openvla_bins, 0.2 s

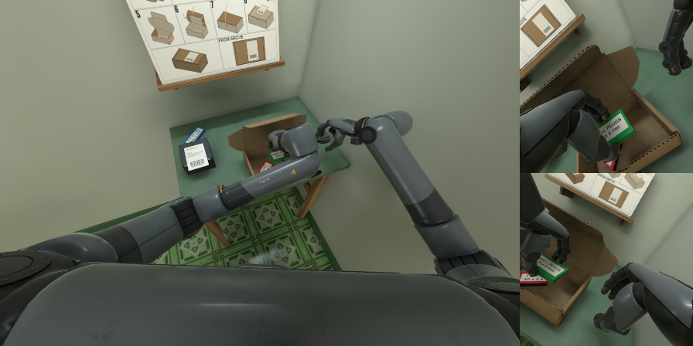R 235 -112 667, -25 48 84, -40 -84 36, 36, tips 17 20 124, 26 73 125, 6 73 124, -13 40 67. L 76 -73 672, -1 51 86, 36 80 -47, 44, tips 17 -15 123, 26 -76 125, 6 -76 125, -13 -42 57. Base. Head 2 58. Camera 1447, 0 -53 -85

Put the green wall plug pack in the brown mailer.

128 128 128 128 128 128 97 128 128 128 128 128 128 128 128 128 128 128 128 144 129 157 128 128 129 78 128 128 128 128 128 128 128 128 128 128 128 128 128 128 128 128 128
